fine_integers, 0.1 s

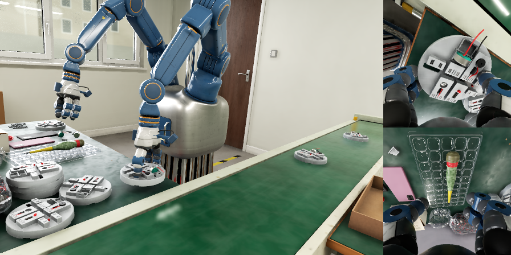R 555 -74 148, 27 13 -95, -5 99 12, 60, tips 0 -42 116, 15 40 117, -15 40 118. L 478 319 57, 10 7 -99, 84 53 12, 92, tips 0 60 116, 15 -55 117, -16 -55 117. Camera 929 907 360, -71 -66 -24, -69 72 8
55545,-7425,14762,-471,28600,1793,5969,0,-4197,11599,1511,4028,11719,-1542,4036,11780,47828,31911,5665,14791,27003,1691,9225,0,6008,11612,1519,-5460,11744,-1563,-5494,11736

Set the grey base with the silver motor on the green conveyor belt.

54327,-8271,16617,-232,28077,1940,5995,0,-4216,11598,1511,4041,11711,-1542,4049,11773,48048,34239,6624,14561,27143,1696,7730,0,4453,11727,1520,-4194,11748,-1549,-4136,11742
